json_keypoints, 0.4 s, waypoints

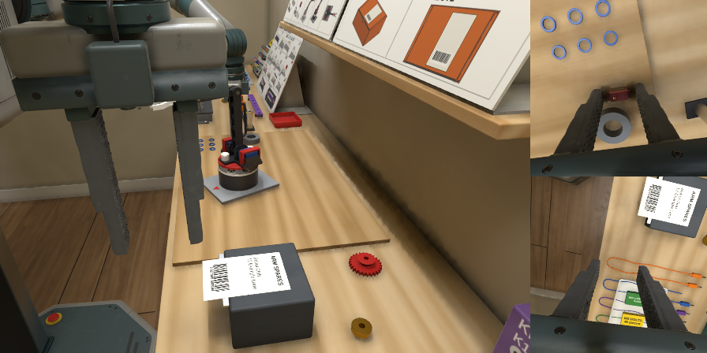R 456 -428 245, 0 0 -100, 99 13 0, 50. L 537 339 30, 0 1 -100, 4 100 1, 45. Camera 522 -689 433, 9 88 -47, 99 -10 0
{"right": {"points": [455.8, -428.9, 364.6, 421.2, -433.0, 244.5, 490.9, -423.9, 244.6]}, "left": {"points": [536.3, 338.0, 150.3, 538.3, 371.1, 30.5, 535.4, 306.4, 30.1]}}

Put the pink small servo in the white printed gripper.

{"left": {"points": [535.7, 337.9, 150.5, 537.1, 357.4, 30.6, 535.4, 319.6, 30.4]}}
